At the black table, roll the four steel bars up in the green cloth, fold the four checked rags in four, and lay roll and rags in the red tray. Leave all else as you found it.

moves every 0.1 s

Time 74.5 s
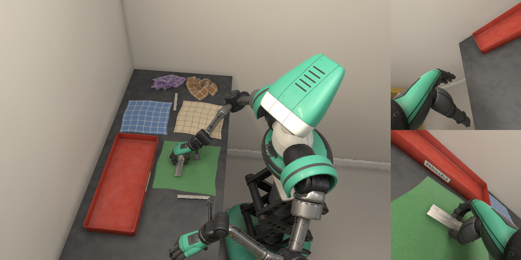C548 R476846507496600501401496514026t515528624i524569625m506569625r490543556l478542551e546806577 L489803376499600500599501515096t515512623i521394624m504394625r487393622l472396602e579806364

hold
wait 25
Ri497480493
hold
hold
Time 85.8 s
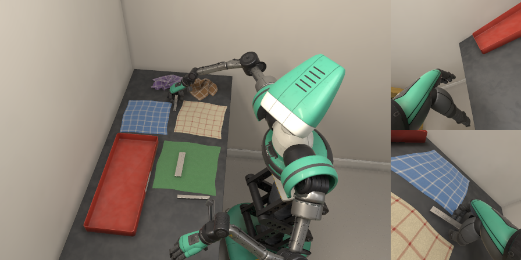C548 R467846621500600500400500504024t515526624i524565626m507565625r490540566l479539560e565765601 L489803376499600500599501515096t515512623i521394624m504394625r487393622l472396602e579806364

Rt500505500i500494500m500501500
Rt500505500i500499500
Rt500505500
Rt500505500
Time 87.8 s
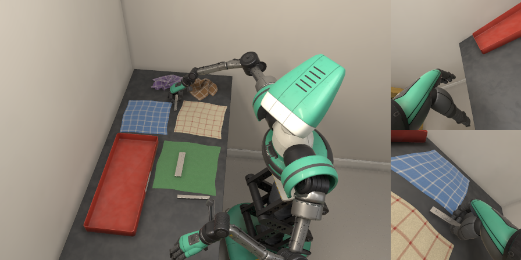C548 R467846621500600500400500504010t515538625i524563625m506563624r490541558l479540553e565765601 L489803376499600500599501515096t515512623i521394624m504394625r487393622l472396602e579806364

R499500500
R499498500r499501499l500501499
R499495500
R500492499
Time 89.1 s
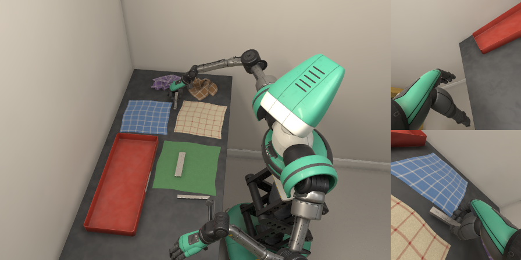C548 R467841621500600500400500504010t515538625i524563625m506563625r490542556l478541551e566761601 L489803376499600500599501515096t515512623i521394624m504394625r487393622l472396602e579806364

R503493490
R504491485500498500500
R505489477500496500500
R505489470500493500500t504528487i497484494r500501500
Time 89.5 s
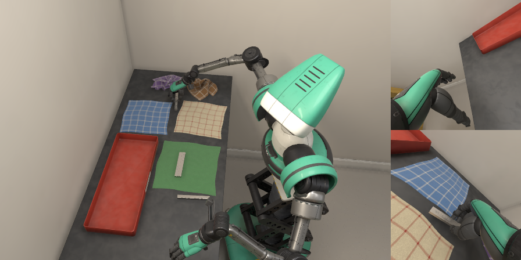C548 R468838615500600500400500501010t515538625i524563625m506563625r490542556l478541551e568756601 L489803376499600500599501515096t515512623i521394624m504394625r487393622l472396602e579806364

R506492461500491500500
R507495455499489500500
R508498449499487500500
R507499446499486500500
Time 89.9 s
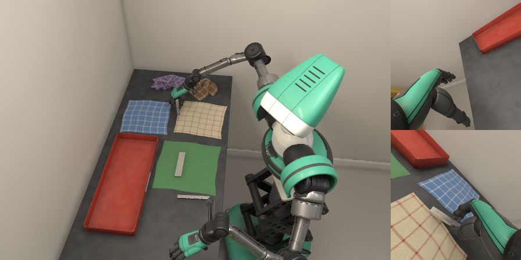C548 R471837598500600500401500487010t515538625i524563625m506563625r490543556l478541551e570751600 L489803376499600500599501515096t515512623i521394624m504394625r487393622l472396602e579806364

R507499444500485500500
R507498444500485500500
R508499444500485500500
R508499444499485500500
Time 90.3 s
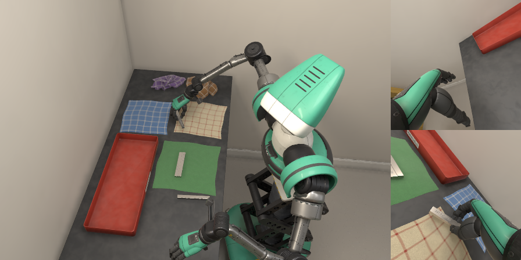C548 R474836576500600501406500467010t515538625i524563625m506563625r490543556l478541551e569750600 L489803376499600500599501515096t515512623i521394624m504394625r487393622l472396602e579806364

R508499445499485500500
R507499445499486500500
R507499444500486500500
R508499444500485500500
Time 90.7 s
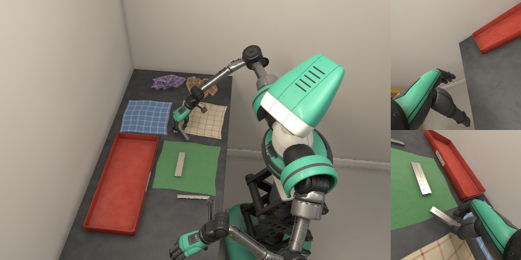C548 R477837554500600501414500449010t515538625i524563625m506563625r490543556l478541551e567757601 L489803376499600500599501515096t515512623i521394624m504394625r487393622l472396602e579806364

R508499444499485500500
R507499444499485500500
R507499444499485500500
R507498445499485500500
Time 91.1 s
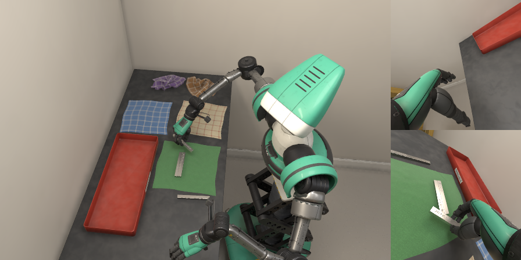C548 R479837534500600500425500434010t515538625i524563625m506563625r490543556l478541551e562773599 L489803376499600500599501515096t515512623i521394624m504394625r487393622l472396602e579806364

R508499445500486501500
R508499444500486501500
R508499444500485500500
R507499444500485500500
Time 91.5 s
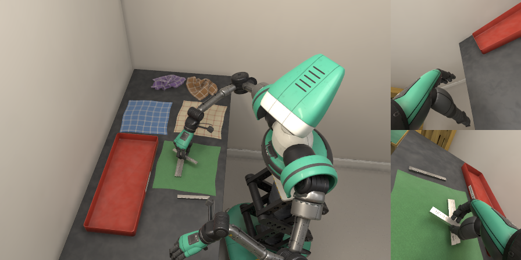C548 R482837510500600500442500419010t515538624i524563625m506563625r490543556l478541551e553791591 L489803376499600500599501515096t515512623i521394624m504394625r487393622l472396602e579806364

R508499445500485500500
R508499445499486500500
R508498445499486501500
R508499445500486501500
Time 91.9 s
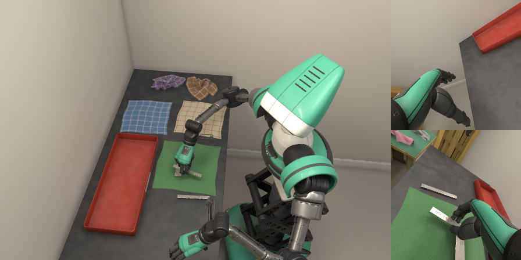C548 R485837488500600500459500409010t515538624i524563625m506563625r490543556l478541551e542802577 L489803376499600500599501515096t515512623i521394624m504394625r487393622l472396602e579806364

R508499444500485500500t503527488
R508499445500485500500
R508499446499486500500
R508500449499487501500
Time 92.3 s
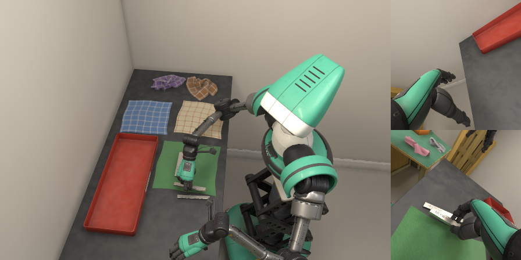C548 R488837466501600500478501402010t515538625i524563625m506563625r490543556l478541551e532807560 L489803376499600500599501515096t515512623i521394624m504394625r487393622l472396602e579806364

R507503457499488501500
R506505466500490501500
R505508478500494500500
R504509486499496500500
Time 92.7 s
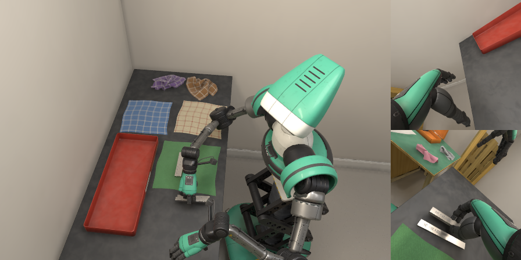C548 R491840451500600500492500400010t515538625i524563625m506563625r490543556l478541551e527809547 L489803376499600500599501515096t515512623i521394624m504394625r487393622l472396602e579806364

R502508494
R502504497
R501501499
hold
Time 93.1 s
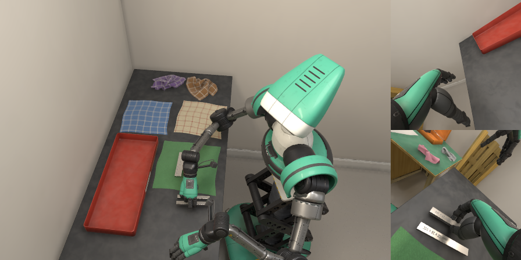C548 R491842449500600500494500400010t515538625i524563625m506563625r490543556l478541551e528810546 L489803376499600500599501515096t515512623i521394624m504394625r487393622l472396602e579806364

R500499500
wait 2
R500500500
R500501500
R500503499
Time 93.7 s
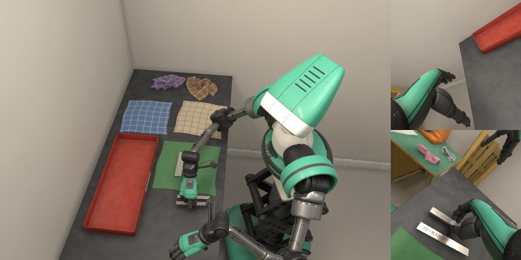C548 R491843449500600499494499400010t515538625i524563625m506563625r490543556l478541551e528810546 L489803376499600500599501515096t515512623i521394624m504394625r487393622l472396602e579806364

R500505499
R501506499
R501506499
R500504499
